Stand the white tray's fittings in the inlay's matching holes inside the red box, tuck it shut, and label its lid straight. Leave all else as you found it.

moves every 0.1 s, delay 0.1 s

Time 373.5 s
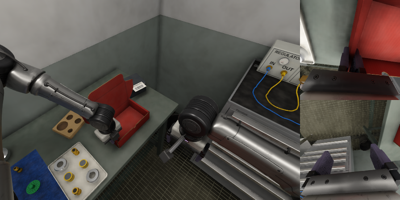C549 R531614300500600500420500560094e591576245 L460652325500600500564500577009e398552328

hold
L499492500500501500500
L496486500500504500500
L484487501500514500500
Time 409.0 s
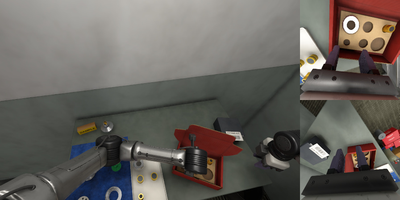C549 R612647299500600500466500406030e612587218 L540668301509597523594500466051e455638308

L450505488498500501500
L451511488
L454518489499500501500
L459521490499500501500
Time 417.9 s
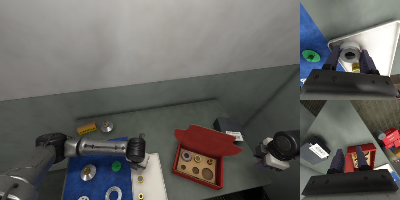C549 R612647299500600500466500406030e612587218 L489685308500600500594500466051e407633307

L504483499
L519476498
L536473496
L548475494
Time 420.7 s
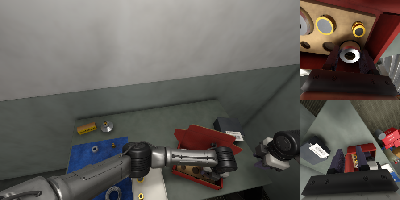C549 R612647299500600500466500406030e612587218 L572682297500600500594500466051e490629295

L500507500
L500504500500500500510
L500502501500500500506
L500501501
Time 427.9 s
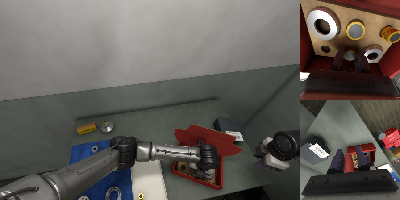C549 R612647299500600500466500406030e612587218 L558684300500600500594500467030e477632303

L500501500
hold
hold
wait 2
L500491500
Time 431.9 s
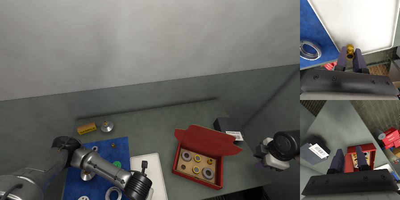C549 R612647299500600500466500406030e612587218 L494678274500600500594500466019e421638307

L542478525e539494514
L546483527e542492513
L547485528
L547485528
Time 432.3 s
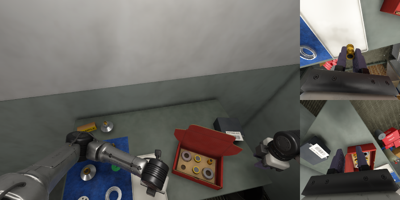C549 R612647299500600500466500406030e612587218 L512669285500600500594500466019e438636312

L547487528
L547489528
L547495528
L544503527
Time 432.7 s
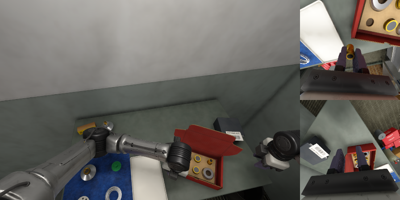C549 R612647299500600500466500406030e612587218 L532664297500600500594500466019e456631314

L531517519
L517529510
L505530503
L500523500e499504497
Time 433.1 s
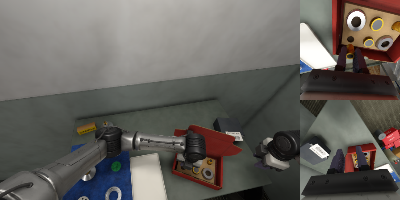C549 R612647299500600500466500406030e612587218 L544672304500600500594500466019e463632311

L499513500
hold
hold
hold
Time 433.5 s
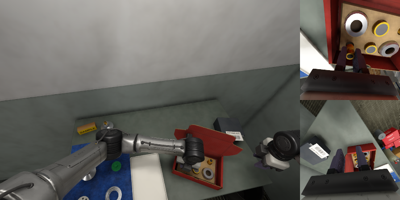C549 R612647299500600500466500406030e612587218 L544677304500600500594500466019e462632311

L500503500
L499506500
L499509500
L499510500
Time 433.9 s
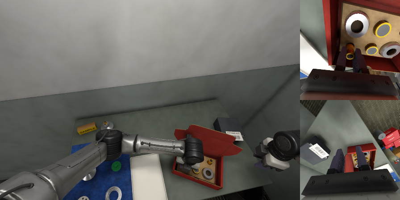C549 R612647299500600500466500406030e612587218 L543679304500600500594500466019e462633311

L500507500
L501504500500500500510
L501502500500500500508
hold
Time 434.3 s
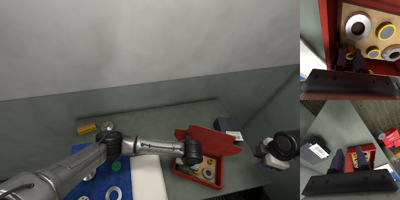C549 R612647299500600500466500406030e612587218 L544681304500600500594500466023e462633310

hold
hold
L500500500
hold
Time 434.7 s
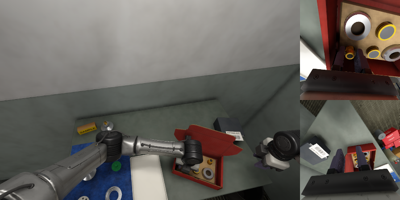C549 R612647299500600500466500406030e612587218 L544682304500600500594500466027e462633310

hold
L500493500
L500483500500501500503
L499469503501505499500
L498460506501510497500
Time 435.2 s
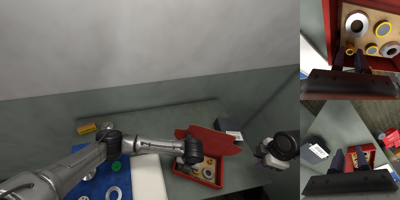C549 R612647299500600500466500406030e612587218 L544674304501600500593500463027e462631312

L497457510502519496500
L496460513503527494500
L496461514503531493500
L496462515503532493500e487474521
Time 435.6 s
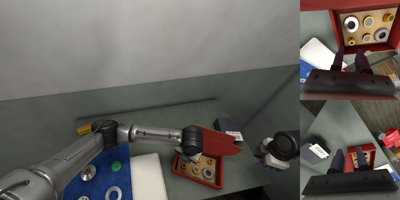C549 R612647299500600500466500406030e612587218 L542657309510599502574494433030e457623320

L496463517503531493500e486473520
L494466519503531493500
L492469522504531493500
R499500501500500501500 L491473526504531493500
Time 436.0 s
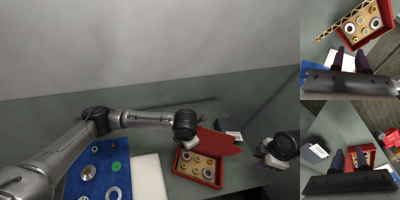C549 R612647299500600500466500406030e612587218 L539642318521598500535493407030e450612328

R496496505501500504500 L490481528503531493500
R491491510503500508500 L490490529503531493500
R482488519506500515500 L490504528503530494500
R476488526507500521500 L490514525503529494500
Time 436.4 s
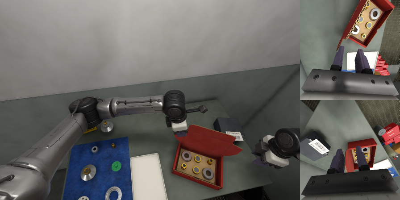C549 R608644303487599505466500406030e611588220 L535637330529595493489496401030e441607331

R478492524506500518500 L492516518503522495500
R485498517505500512500 L495511512502514497500
R493500508503500506500 L499506505501507498500
R498500502 L500502501
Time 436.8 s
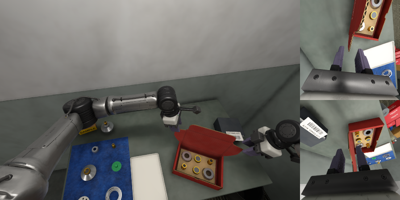C549 R601642311468594512466500406030e607591225 L533642335532594488466500406030e437608331

hold
hold
R499504501 L501504500
R497509501 L503509499500499500500
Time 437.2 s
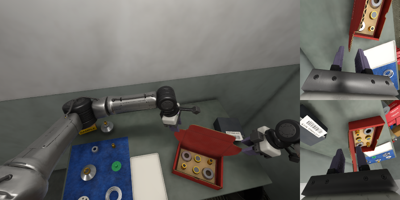C549 R601643311468594512466500406030e607591225 L533643335533594489466500406030e437608330

R494517502 L506516497
R493521502 L507521497500498500500
R494518502 L506518497
R496511501500500500470 L504512499500499500470
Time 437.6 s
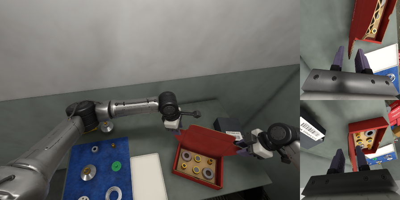C549 R598650312468594512466500406030e605595226 L535650334533594489468500405030e439612329

R498505501
L501501500
hold
hold
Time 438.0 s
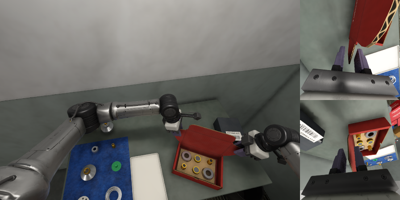C549 R598652312468594512466500406014e604596226 L536652334533594489468500405018e440612328

L500500500
hold
hold
R500500500500501500500
R500500499500505500500e504497496 L500500498500495500500
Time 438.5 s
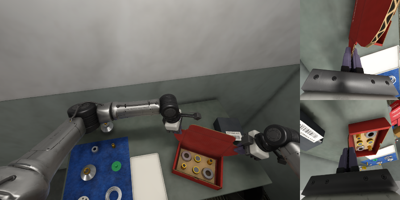C549 R598652312468594512466500406002e604596226 L536652334533594489468500405002e440612328

R499500497500512500500 L500500496500488500500
R497500495500521500500 L499500493500479500500
R495500492500529500500 L499500491500471500500
R493500492500534500500 L500500490500467500500
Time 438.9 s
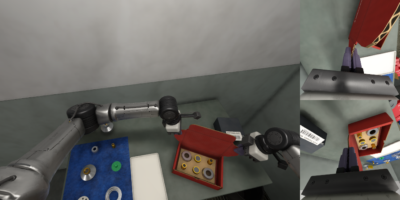C549 R597651311472594519445501416002e609596219 L536651332534594497491500400002e438614327

R493500493500535500500 L502500490500466500500
R492500494499535501500e508496486 L503500490500465500500
R491500495499536501500 L505500490499465500500
R491500496499536500500 L506500491499465500500
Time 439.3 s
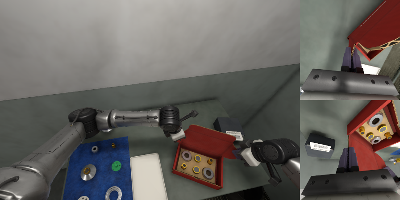C549 R593651308485594531411501454002e613595213 L536651328532594515541500409002e441620324

R490500497500535500500 L507501492500465501500e522510492
R490500499500535501500 L508500493500466501500
R490500501499535501500 L508500494499466500500
R490500502499535501500 L509501495499466500500
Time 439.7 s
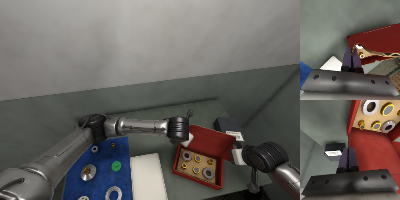C549 R589651307502594535400500505002e612597214 L539651325520594528581500441002e451624320

R491500503500533500500 L509501496500468500500
R494500502500525500500 L507501497500475500500
R496500502500515501528 L504501499500485500528
R499500501500504501500 L501500500500497500500
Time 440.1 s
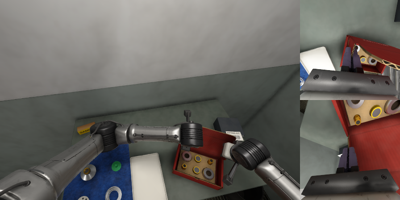C549 R586651308516594531411500545002e609599218 L542651323508594534598500479002e460627316

R502500499500493500500e503495498 L498500501500508500500
R505500498500482500500 L495501502500520500500
R507500497500474500500 L492500503500528500500e476490513
R508500498500470501500 L491500504500532500500e474488515
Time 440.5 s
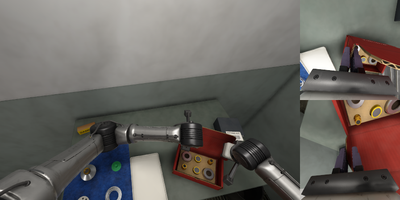C549 R587652307511594533405500531024e611597215 L541652324513594532592500462016e454625319

R508498499500468501500 L491497506500533500500
R510493498500468500500 L490490505500532500500
R511486497500469500500 L488482502499528500482
R510477496501471500500 L485481495494514500500
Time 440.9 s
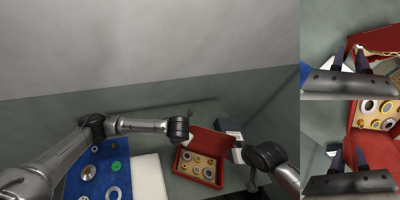C549 R591649306495594534401500485030e614594211 L537648326526594523565500424030e443619324

R509471498502472501500 L482485488489498500500
R505474503503470503500 L482495483485484500500
R503481509504469504500 L482505481482476501500
R501485511505469504500e495495514 L483508480481473502500
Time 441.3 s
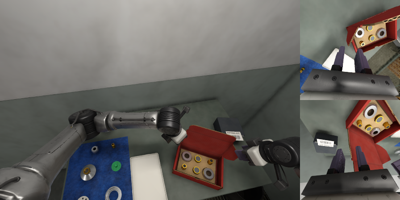C549 R594639307478592531417498445030e614591212 L529644320526596508570487430019e438621323

R502485511505469504500e492497519 L485510479481473502500
R503485511505469504500e490497521 L492522480485479501500
R502488510504471504500 L498535481490486500500
R501490507503478503500 L504544483495493500500
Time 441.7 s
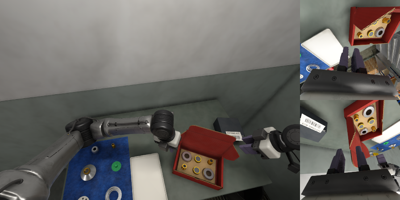C549 R595632311459588523450499414030e610589220 L524652312524597493589475463012e434630317

R501493504502486502500 L507545486
R501497502501493501500 L507536490
L505523494500500500500e502506494
L502510498
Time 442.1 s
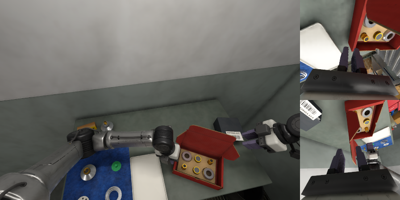C549 R596630313453586517466500406030e608588224 L527668306524597491591474467012e435636312

hold
L500500500
hold
R499500500 L500501500
R493501502501500500500 L502504499
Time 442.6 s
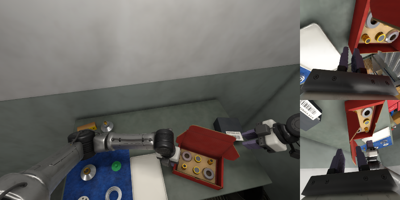C549 R595630313453587517466500406030e608589224 L527670306524597491591474467012e435636312

R484503505501500499500 L504509498
R472506509502500499500 L505513498
R463508513 L504514498500499500500
R468506511502500500500 L502511499
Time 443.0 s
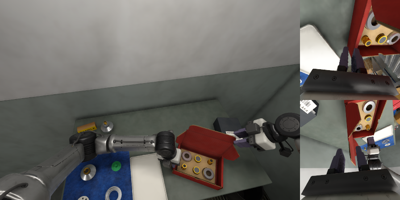C549 R585632317454587519466503406030e606591226 L529675305524597491591474468012e436638310

R478502508501500500470 L500507500
R490500504 L500504500
hold
hold
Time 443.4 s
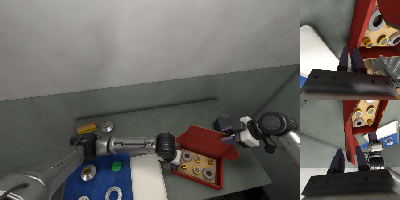C549 R579633319454586520466503406030e604592228 L529676305525596491591473468012e436638309

hold
hold
hold
hold
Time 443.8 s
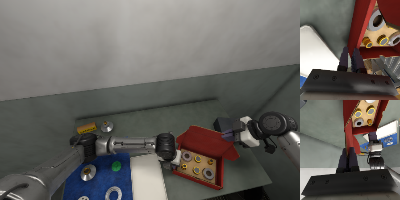C549 R579633319454586520467503406003e604592228 L529676305525596491591473468012e436638309

R500499499501500499500
R500500498505500498500
R500501497511500496500e511501484
R499501496519501493500
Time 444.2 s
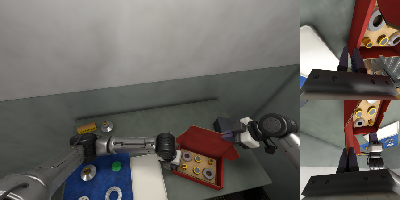C549 R579633318456586526467512406002e607592224 L529676305525596491591473468012e436638309

R499502493526501490500
R498504492530501489500
R499505493531500488500
R499506494532500488500
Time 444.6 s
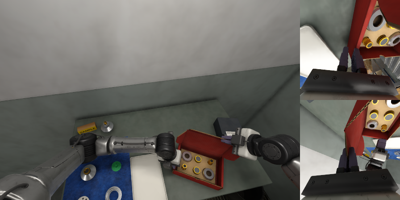C549 R578634315468574560472553420002e614598208 L529676305525596491591473468012e436638309

R498507495532501488500
R498508496531500489500
R498508497531500489500
R498508498532500489500
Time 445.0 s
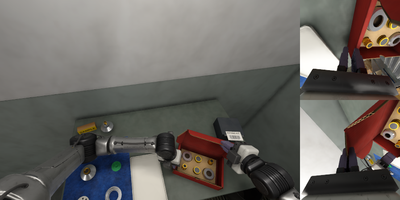C549 R577637313478543588483587453002e612612195 L529676305525596491591473468012e436638309

R498508498532500489500
R499509499532501489500
R500509500532502489500
R501509501531502490500
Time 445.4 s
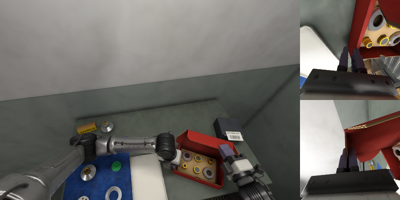C549 R576640312480502598500600498002e598635186 L529676305525596491591473468013e436638309

R502508501529502490500
R502507501523502492500
R501504501515502495528
R501501500503502500500
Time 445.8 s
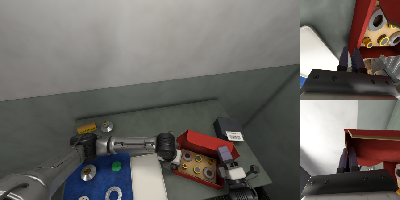C549 R576643312479472594511595531002e584647187 L529676305525596491591473468013e436638309

R501497500492502503500
R500494500482501507500
R499493500475500510500
R500492500470500511500
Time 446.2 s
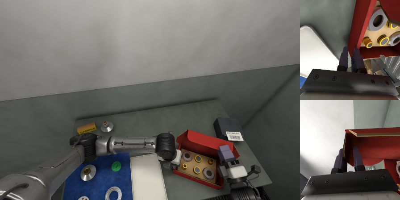C549 R577641312481492598502600508027e593640186 L529676305525596491591473468013e436638309

R501492499469500511500e547448509
R507492496469500511500e546439512
R514493492469500510500 L498502499
R526491487474500508500 L497497500
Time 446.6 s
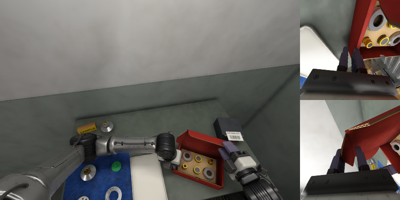C549 R579637311480533592487592463030e612615190 L529676305525596491591473468013e436638309

R535491483479500507482 L495490500
R537493483481503508500 L493479507
R534494486482508510500 L491466517
R523500492482514512500 L488460527
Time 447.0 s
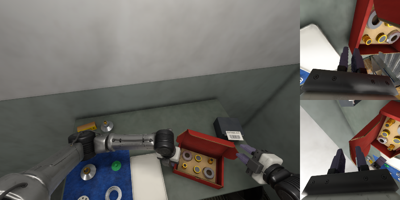C549 R595633304479556580473575440020e621591189 L527667308525596491591474468012e434635313

R512505496482520514500 L486461533
R505507498483523514500 L493466536498500501500
R504508498483524513500 L505472539494500502500
R505507498483524513500 L512480534492500503500
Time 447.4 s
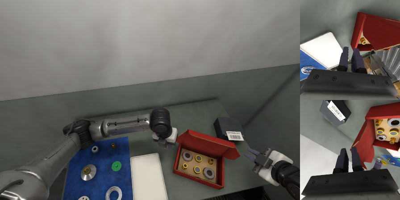C549 R599636303490572568440550438012e621590192 L524652324523596488591474469012e435626320

R505507498483524514500 L511488523494500502500
R504508497483525514500 L506494512497500501500
R503508497483524514500e496496518
R504507497483524514500e496494518
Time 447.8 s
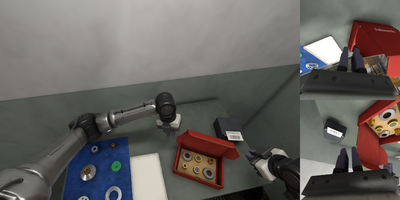C549 R600640302495586551413520456012e619589199 L527649330521596481592474471012e440623322

R504506497483524514500 L500501500500500500500
R503506497483524514500
R502506497483524514500 L500500500
R502506497483524513500
